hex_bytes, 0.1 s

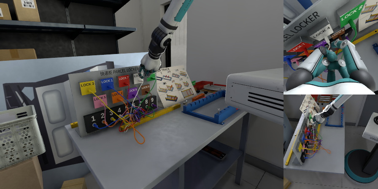R 12 121 817, -31 74 60, 55 65 -52, 25, tips 0 17 122, 15 -5 146, -15 -21 74, 13 -15 97, -16 -5 146. Base. Camera 386, -2 27 96, 100 7 0

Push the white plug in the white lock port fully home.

7FB801811800800800CBD8007FD7E3800800800800800800800800800800800800800800800
